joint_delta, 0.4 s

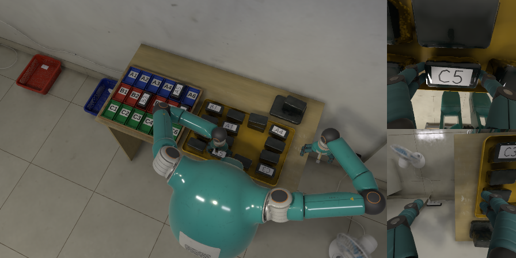R joints 80 93 -70 119 96 -80 -45, 391 -345 196, 0 -1 -100, -2 100 -1, 110, tips 0 -64 146, 12 63 146, -12 63 146. L joints 67 48 -76 129 -118 87 5, 291 108 39, -1 -1 -100, 1 -100 1, 95, tips 0 59 146, 12 -54 147, -12 -54 146. Torso joints 467. Base. Camera -323 -130 1753, 36 22 -90, 40 -91 -6

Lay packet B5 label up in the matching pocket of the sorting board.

R570279466422457468629501t500500500i500500500m500500500 L519510519522532516510482t500484501i500512500m500512500
